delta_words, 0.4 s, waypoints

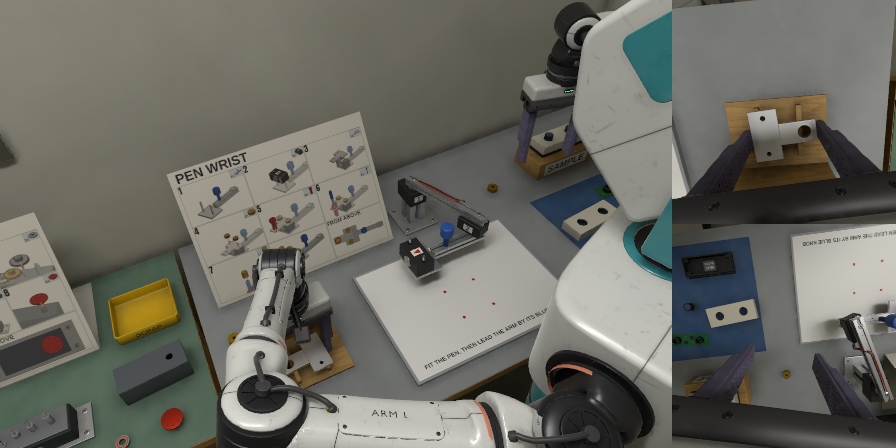R 368 671 826, 0 100 0, -99 0 -16, 85. L -132 859 496, 0 100 0, -89 0 -47, 91. Base. Camera 888, -6 71 70, 100 8 0

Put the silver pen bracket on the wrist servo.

R right 0 L up 7 tipaway 0 close 10 B500500500
